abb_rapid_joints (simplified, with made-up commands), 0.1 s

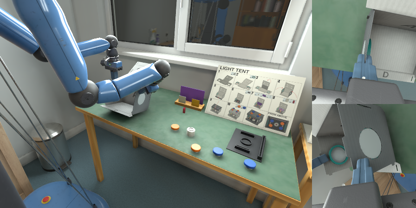R joints 35 6 98 46 -104 7, 479 -304 167, 35 61 -71, -36 -62 -70, 0. L joints -32 37 63 0 -100 23, 558 -85 164, 0 0 -100, -17 -99 0, 1. Torso joints 707. Base. Camera -257 -683 528, 82 33 -47, 38 -92 2
T_ROB_R: MoveAbsJ [35.0,6.1,97.9,46.1,-103.6,6.6], v10, fine, tool0;
T_ROB_R: g_MoveTo 0.0;
T_ROB_L: MoveAbsJ [-32.2,36.5,62.9,0.0,-99.6,22.6], v10, fine, tool0;
T_ROB_L: g_MoveTo 0.7;
Set_torso [707.4];
Set_base [0.0,0.0,0.0];

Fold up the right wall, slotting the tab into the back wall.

T_ROB_R: MoveAbsJ [34.7,6.0,98.0,46.1,-103.4,6.8], v20, fine, tool0;
T_ROB_L: MoveAbsJ [-32.2,36.6,62.8,0.0,-99.6,22.6], v10, fine, tool0;
T_ROB_L: g_MoveTo 0.0;
Set_base [-0.1,0.1,0.0];
